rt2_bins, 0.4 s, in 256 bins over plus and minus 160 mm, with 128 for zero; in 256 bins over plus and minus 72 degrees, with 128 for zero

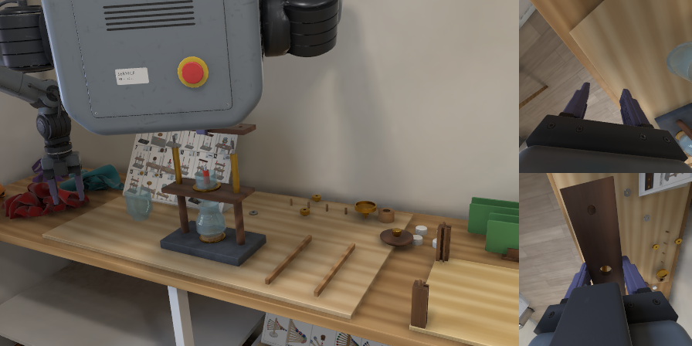R 323 -21 337, 0 0 -100, 87 -49 0, 58. L 399 400 143, 0 0 -100, 27 -96 0, 56. Base. Camera -848 -170 611, 94 3 -33, 1 -100 -7

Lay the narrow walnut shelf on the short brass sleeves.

0 123 143 115 128 128 128 126 128 128 128 128 128 128 104 128 128 128
